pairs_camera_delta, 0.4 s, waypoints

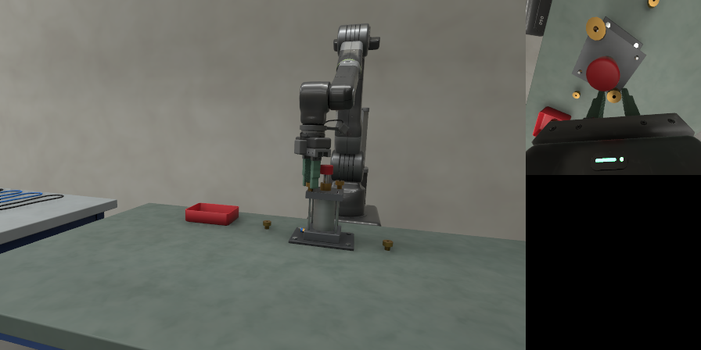R 127 21 856, -3 99 14, 36 14 -92, 30. Base. Camera 300, 3 -99 -14

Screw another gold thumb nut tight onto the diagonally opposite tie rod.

position x=+1 y=+0 z=+0 rotation rx=+0.4 ry=-24.7 rz=-3.4 grip=-30 | base forward=+0 left=+0 turn_left=+0.0
